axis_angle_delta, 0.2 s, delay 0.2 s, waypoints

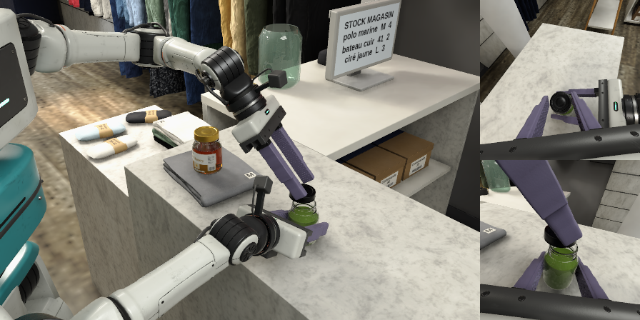R 588 227 28, 49 76 -43, 84 -54 0, 58. L 572 220 124, 58 -16 -80, -27 -96 0, 49. Camera 524 -512 594, -8 86 -50, 100 9 0

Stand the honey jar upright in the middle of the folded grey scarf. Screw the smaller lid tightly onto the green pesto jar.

right position: 0.0 0.0 0.1; rotation: 0.39 -0.16 -0.91 0.2; gripper: 4.8
left position: 0.7 -0.8 -1.2; rotation: -0.15 -0.49 0.86 0.6; gripper: 4.0
